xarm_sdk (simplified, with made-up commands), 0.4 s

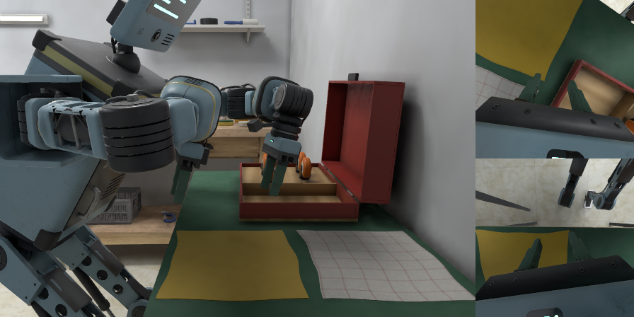R 311 -162 903, -23 -11 -97, -40 92 0, 53. L 509 -77 903, -24 -10 -97, -40 92 0, 53. Base. Camera 571 -981 1150, -15 97 -19, 99 15 0
right.set_servo_cartesian([311.2, -161.9, 902.6, -179.7, -14.9, -156.8])
right.set_gripper_position(410)
left.set_servo_cartesian([509.3, -76.8, 902.5, 179.8, -14.9, -156.6])
left.set_gripper_position(410)
base.move(0.0, 0.0, 0.0)

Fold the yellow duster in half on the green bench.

right.set_servo_cartesian([311.7, -161.9, 902.4, -179.7, -14.9, -156.8])
left.set_servo_cartesian([509.8, -76.8, 902.2, 179.8, -14.9, -156.6])
base.move(46.0, -68.2, -5.7)
